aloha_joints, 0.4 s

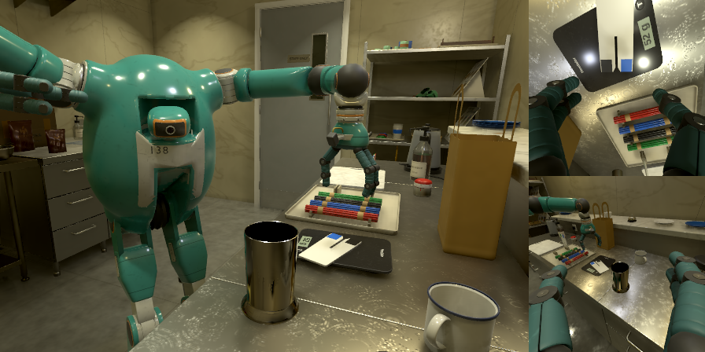R joints -49 134 28 84 43 66 150, 505 -297 351, 39 91 -15, 92 -39 -1, 126, tips 0 -75 146, 12 74 147, -12 74 147. L joints 89 57 -75 80 93 -88 49, 544 251 158, 0 4 -100, -99 -14 0, 94, tips 0 56 145, 12 -55 146, -12 -55 147. Torso joints 481. Base. Camera 1012 -350 350, -77 59 -23, 61 80 1
[1.548, 1.003, -1.306, 1.393, 1.616, -1.531, 0.853, 0.75, 0.000, 0.056, 0.145, 0.012, -0.055, 0.146, -0.012, -0.055, 0.147, -0.862, 2.331, 0.486, 1.465, 0.758, 1.150, 2.623, 1.00, 0.000, -0.075, 0.146, 0.012, 0.074, 0.147, -0.012, 0.074, 0.147, 0.481, 0.000, 0.000, 0.000]

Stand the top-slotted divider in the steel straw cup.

[1.432, 0.973, -1.324, 1.369, 1.559, -1.405, 0.920, 0.75, 0.000, 0.056, 0.145, 0.012, -0.055, 0.147, -0.012, -0.055, 0.146, -0.858, 2.329, 0.486, 1.467, 0.756, 1.148, 2.624, 1.00, 0.000, -0.075, 0.146, 0.012, 0.074, 0.147, -0.012, 0.074, 0.147, 0.481, 0.000, 0.000, 0.000]
